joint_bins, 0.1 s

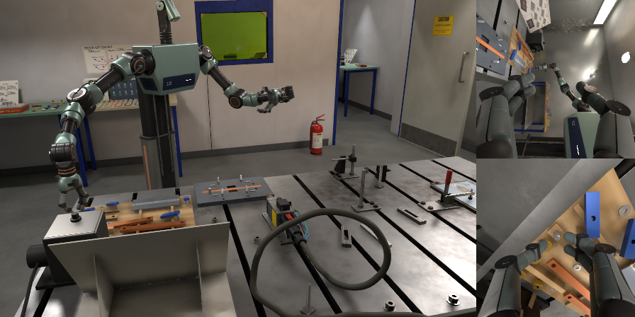R joints -11 66 49 78 -67 -140, 277 -739 77, 0 0 -100, -16 99 0, 24, tips 0 -21 146, 12 20 147, -12 20 147. L joints 30 19 74 107 -99 100, 546 143 370, -6 -100 -4, -7 -4 100, 64, tips 0 41 146, 12 -40 147, -12 -40 147. Torso joints 848. Base. Camera 1552 -1293 707, -59 73 -34, 78 62 -4

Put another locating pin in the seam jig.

136 122 120 120 127 123 50 128 128 128 128 128 128 128 128 128 128 128 128 128 128 128 129 128 128 128 128 128 128 128 128 128 128 128 128 128
